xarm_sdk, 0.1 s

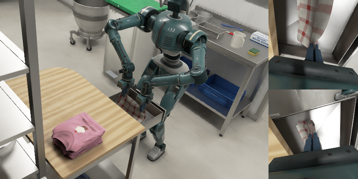R 423 18 797, 4 1 -100, -100 0 -4, 3. L 420 190 787, 3 0 -100, -100 -1 -3, 4. Base. Camera 1490 1016 1892, -62 -53 -58, -72 68 14
right.set_servo_cartesian([423.0, 18.1, 796.7, -177.6, 0.3, -90.1])
right.set_gripper_position(25)
left.set_servo_cartesian([419.8, 190.2, 787.4, -178.5, -0.3, -89.2])
left.set_gripper_position(29)
base.move(0.0, 0.0, 0.0)

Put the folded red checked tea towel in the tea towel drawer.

right.set_servo_cartesian([408.4, 18.8, 783.7, -178.2, 0.5, -90.1])
right.set_gripper_position(0)
left.set_servo_cartesian([406.4, 190.5, 775.4, -178.9, -0.5, -89.2])
left.set_gripper_position(6)
base.move(-0.2, 0.0, 0.0)
